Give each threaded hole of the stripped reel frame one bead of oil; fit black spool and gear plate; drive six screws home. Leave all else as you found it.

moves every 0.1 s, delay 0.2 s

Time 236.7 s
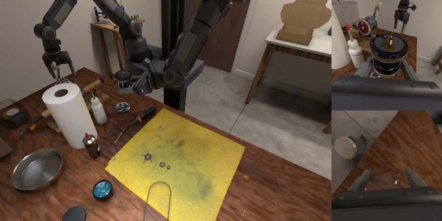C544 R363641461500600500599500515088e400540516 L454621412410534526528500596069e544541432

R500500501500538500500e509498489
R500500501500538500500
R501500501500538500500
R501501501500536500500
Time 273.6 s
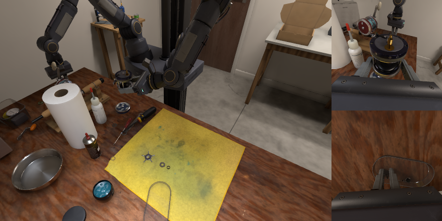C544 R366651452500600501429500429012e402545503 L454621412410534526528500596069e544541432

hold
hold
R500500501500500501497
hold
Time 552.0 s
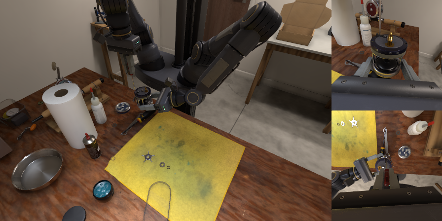C544 R467595398507600497418507556011e444535476 L475635401410534525527500596069e573552400

R500502503504556499500
R500502504505556499500
R500501504505556498500
R500501504504557498500
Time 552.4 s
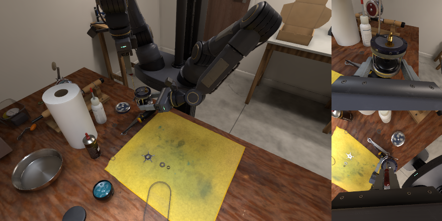C544 R466595398507600497485504599011e450533478 L475635401410534525527500596069e573552400

R501501503504555498500
R502502503505556498500
R502502503505557498500e516498500
R502501503504555498500
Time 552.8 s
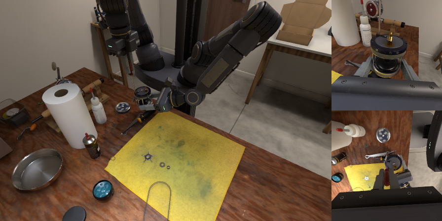C544 R466595399508600497564497577011e454532479 L475635401410534525527500596069e573552400

R502501503504555498500
R502502503505556498500
R502502502505557498500
R502501501505556498500
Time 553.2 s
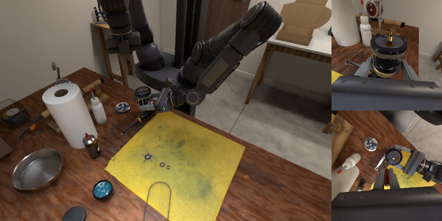C544 R467595399508600497600493506011e460531480 L475635401410534525527500596069e573552400

R502501501504555498500
R501501501504551499500e517501498
R501498502503533499500
R500496502501513499500
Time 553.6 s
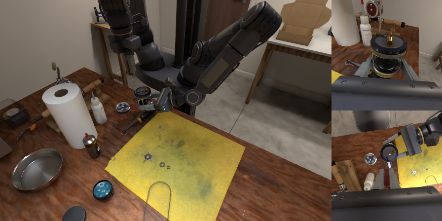C544 R467595399508600497572493431011e465531479 L475635401410534525527500596069e573552400

R500496502
hold
R500498502500500500500
hold
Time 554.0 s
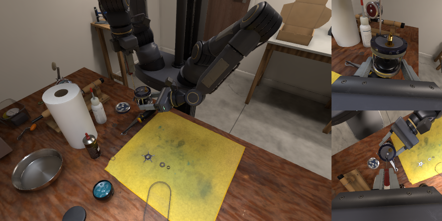C544 R467594399508600498557494418011e468531479 L475634402409534525527501596069e573552400

hold
hold
R499497502498477500500
R498495502497455501500
R498494502496446501500
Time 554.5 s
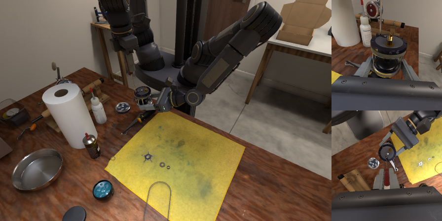C544 R468594399508600498560494420011e468531479 L475635401409534525527501596069e573552400

R498495502496447501500
R498495502495447501500
R498494501495446501500
R499495499496445501500
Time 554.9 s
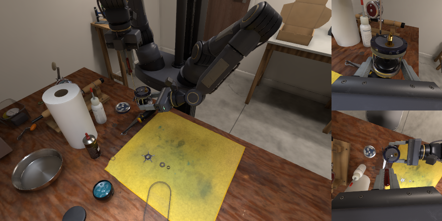C544 R467592399508600498599492486011e462531479 L475635401409534525527501596069e573552400

R501497496496446502500e493505492
R502500495496446502500e495505493
R502501496496448501500e493504493
R500501499497469500500e494502496
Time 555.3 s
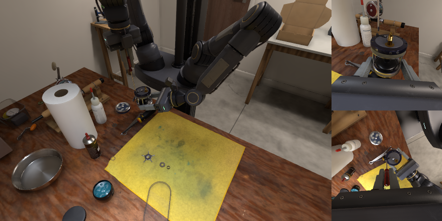C544 R467590398508600498577495563011e457532478 L475635401409534525527501596069e573552400

R500500501498489500500
hold
R500499501500500500500
hold
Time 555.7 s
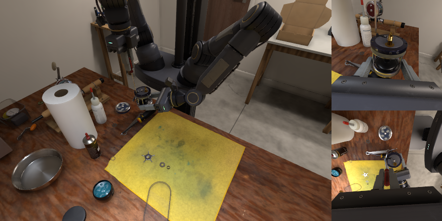C544 R467591397508600498548498588011e455533476 L475635401409534525527501596069e573552400

hold
R500501502
R500502503
hold
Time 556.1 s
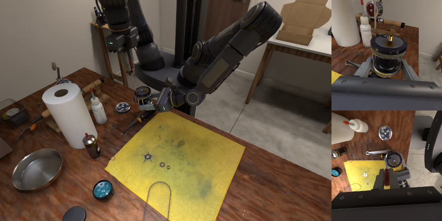C544 R467591396508600498548498588011e455533476 L475635401409534525527501596069e573552400

R500500502
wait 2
R500503502
R500506502
R500506501
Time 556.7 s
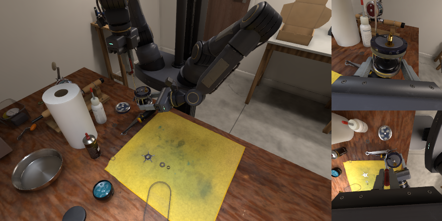C544 R467592397508600498548498588011e455533476 L475635401409534525527501596069e573552400

R500504501500504500500
R501502502502523499500
R501501503503544499500
R501501503504555499500
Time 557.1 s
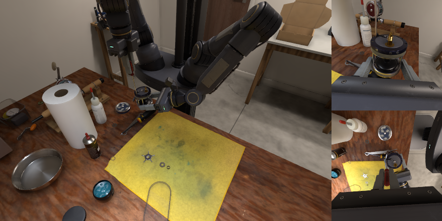C544 R467594397508600498550498587011e455533476 L475635401409534525527500596069e573552400

R501501503504556499500
R501501502505557499500
R502501502505556498500
R502501502504556499500e517500499
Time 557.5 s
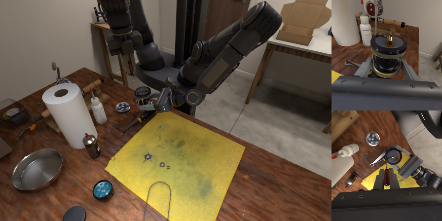C544 R468594397508600498595493531011e460532477 L475635401410534525527500596069e573552400

R502501502504557499500
R502501501505558499500
R501501501505557498500
R501501501505557498500
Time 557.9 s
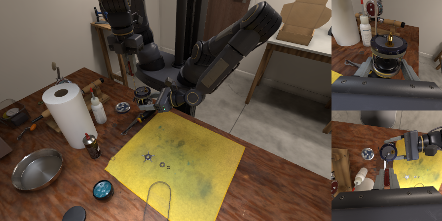C544 R469594397508600497586492450011e466532477 L475635401410534525527500596069e573552400

R501501501504556499500
R501501500505557499500e519505495
R501501500505558498500
R500501500504557498500
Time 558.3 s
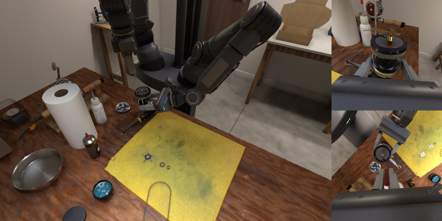C544 R469594396508600497521496402011e472532476 L475635402410534525527500596069e573552400

R500501501504557499500
R499501501505558498500
R500501501505558498500
R499501501505557498500
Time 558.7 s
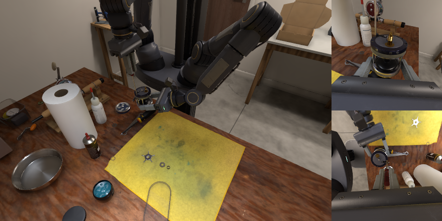C544 R469594396507600497441502420011e479534475 L475635401410534525527500596069e573552400

R500501502504553499500e516508494
R500498502503533499500
R500495502501509499500
R499496502498478500500
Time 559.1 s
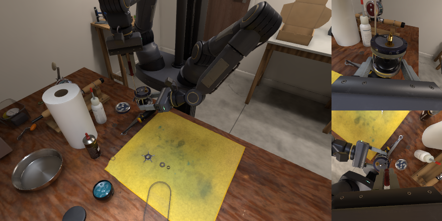C544 R468594395508600498401507489011e485537473 L475635401410534525527500596069e573552400

R501498502496453501500
R502498502495443501500
R501499503495441501500
R500499503495439501500e487495503
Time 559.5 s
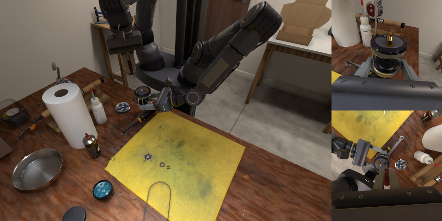C544 R469593396508600498406507465011e482536473 L475634401409534525527501596069e573552400

R500499503495440501500
R501499503495440501500
R500499504495441501500
R499499504495440501500
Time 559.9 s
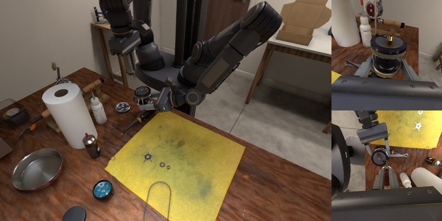C544 R469593396508600498469501405011e476533475 L475634401409534525527501596069e573552400

R499499503495440502500
R499499503495441502500
R499499503495439501500
R498500502495440501500e487501499
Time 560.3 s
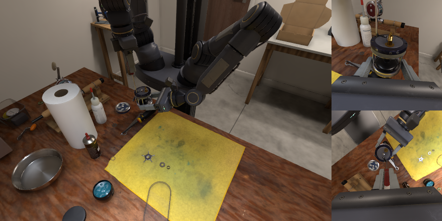C544 R469593397508600498553494416011e469532477 L475635401409534525527501596069e573552400

R497500501495440501500
R498499501495439502500
R498499502495440502500
R498499501495440501500
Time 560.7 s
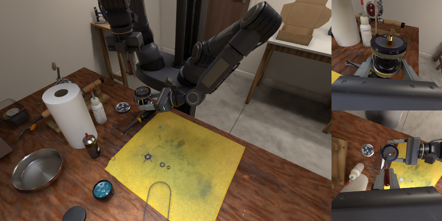C544 R468593397508600498599492490011e463532477 L475635401409534525527501596069e573552400

R498499501495441501500
R499499500495439502500
R499499500495439502500e491503496
R499500500495441501500
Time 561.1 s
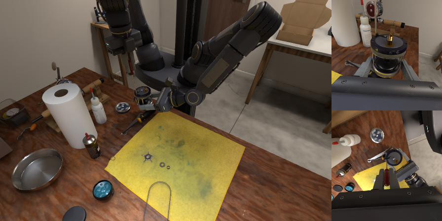C544 R467593397508600498570496571011e456533477 L475635401409534525527501596069e573552400

R500500500495440501500
R500499500495439501500
R501499500495440502500
R501499501495439502500
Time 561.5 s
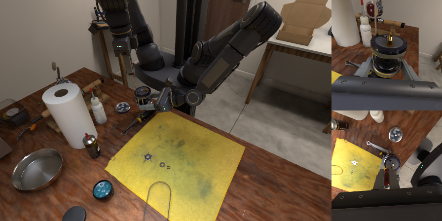C544 R467593396508600498488503599011e451534475 L475635401409534525527501596069e573552400

R501499501495439501500
R501499501495440501500
R501499501495445501500e493504496
R501499502497464501500
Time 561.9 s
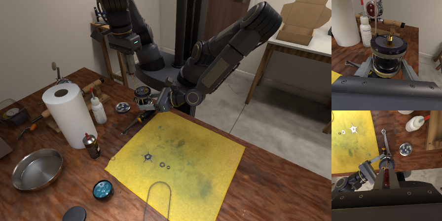C544 R468593396508600498415508552011e446536474 L475635401409534525527501596069e573552400

hold
R500500502500498500500
hold
hold
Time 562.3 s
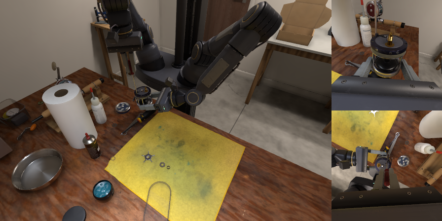C544 R468593396508600498400508501011e444537473 L475635401409534525527501596069e573552400

R500502501
R500504501500504500500
R499504502501524499500
R498502502503547499500
